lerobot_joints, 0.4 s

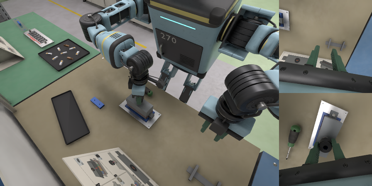R joints 108 10 -90 97 86 -90 -36, 426 24 957, 1 -1 -100, 84 55 0, 33. L joints 131 62 -98 109 102 -96 -134, 450 329 1073, 0 0 -100, 1 100 0, 33. Torso joints 451. Base. Camera 731 288 1504, -47 -41 -78, -65 76 -1
{"right_j1.pos": 108.1, "right_j2.pos": 9.9, "right_j3.pos": -90.4, "right_j4.pos": 97.3, "right_j5.pos": 86.5, "right_j6.pos": -90.0, "right_j7.pos": -35.7, "right_grip.pos": 30, "left_j1.pos": 130.8, "left_j2.pos": 62.1, "left_j3.pos": -98.3, "left_j4.pos": 109.4, "left_j5.pos": 101.7, "left_j6.pos": -95.9, "left_j7.pos": -133.7, "left_grip.pos": 30, "t1.pos": 451.0, "forward.pos": 0.0, "left.pos": 0.0, "turn_left.pos": 0.0}

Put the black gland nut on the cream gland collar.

{"right_j1.pos": 106.7, "right_j2.pos": 10.1, "right_j3.pos": -89.3, "right_j4.pos": 97.3, "right_j5.pos": 85.4, "right_j6.pos": -90.8, "right_j7.pos": 17.6, "right_grip.pos": 0, "left_j1.pos": 130.7, "left_j2.pos": 62.1, "left_j3.pos": -98.4, "left_j4.pos": 109.3, "left_j5.pos": 101.6, "left_j6.pos": -95.8, "left_j7.pos": -133.7, "left_grip.pos": 30, "t1.pos": 451.4, "forward.pos": 0.2, "left.pos": 0.0, "turn_left.pos": 0.0}
